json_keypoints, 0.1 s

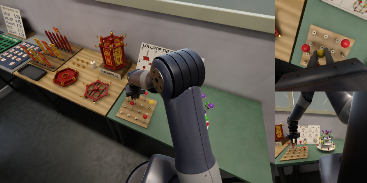R 418 397 93, 14 10 -99, 61 -79 1, 25. Base. Camera 8 187 757, 55 26 -80, 42 -91 0
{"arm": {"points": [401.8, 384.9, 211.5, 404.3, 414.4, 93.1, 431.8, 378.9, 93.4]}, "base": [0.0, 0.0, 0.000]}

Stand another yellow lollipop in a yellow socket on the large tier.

{"arm": {"points": [401.7, 383.8, 233.0, 406.1, 410.9, 114.6, 429.9, 380.2, 114.8]}, "base": [0.1, 0.1, 0.001]}
